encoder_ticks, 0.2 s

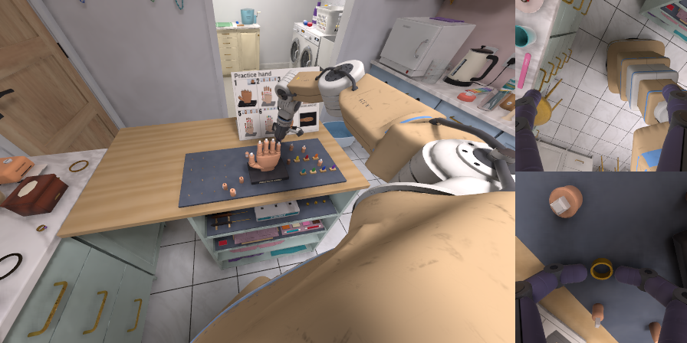R joints 92 42 -123 43 -60 26 -22, 486 -509 13, 12 7 -99, -51 86 0, 26, tips 0 -22 130, 0 21 130. L joints 159 36 -124 113 -84 52 -117, 305 298 336, 0 0 -100, 0 -100 0, 126, tips 0 75 146, 0 -74 147. Torso joints 518. Base. Head -40 48. Camera 80 -52 536, 51 -43 -74, -65 -76 0
3096,2529,654,2539,1369,2346,1799,26,0,-22,130,0,21,130,3859,2459,637,3333,1093,2637,715,126,0,75,146,0,-74,147,518,0,0,2048,1589,2593

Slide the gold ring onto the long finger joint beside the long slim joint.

3095,2526,653,2536,1369,2347,1800,19,0,-19,130,0,16,130,3859,2459,637,3333,1093,2637,715,126,0,75,146,0,-74,147,518,0,0,2048,1590,2593
